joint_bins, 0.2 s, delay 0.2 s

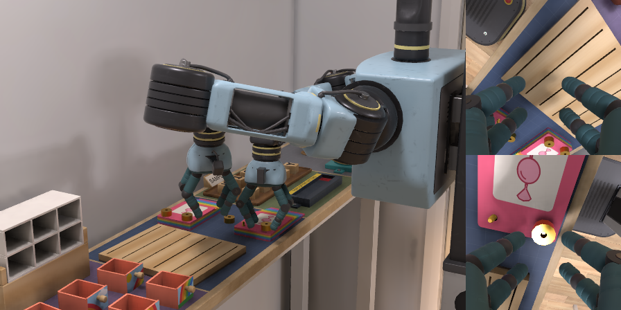R joints 73 25 -88 116 -105 87 74, 347 -4 868, -2 9 -100, -97 -26 -1, 34, tips 19 -25 131, 19 25 131, -19 25 131, -19 -24 131. L joints 112 50 -114 125 -83 72 115, 392 141 940, 5 -6 -100, 73 68 -1, 34, tips 19 25 131, 19 -25 131, -19 -25 131, -19 25 131. Torso joints 672. Base. Camera -336 1298 1455, 48 -83 -29, -87 -50 -1

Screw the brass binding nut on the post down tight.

132 142 126 144 120 121 91 54 128 130 128 128 126 128 128 126 128 128 130 128 127 113 132 125 129 127 149 53 128 126 128 128 132 127 128 132 127 128 124 127 128 128 128 128
